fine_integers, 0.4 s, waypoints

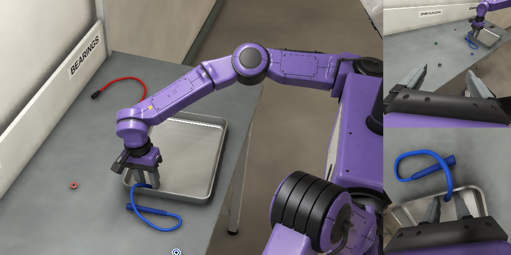R 575 -31 876, -20 5 -98, 97 -11 -20, 35. L 355 498 1067, 63 -57 -53, -69 -72 -4, 94. Base. Camera 228 862 1985, 18 -71 -68, -96 -27 2
57550,-3075,87583,-22178,-19658,1682,3515,35549,49839,106683,22995,-9542,13032,9400,0,0,0

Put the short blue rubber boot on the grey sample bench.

57462,-3078,87369,-22185,-19664,1663,3515,35542,49818,106696,22995,-9546,13034,9400,3,1,-2
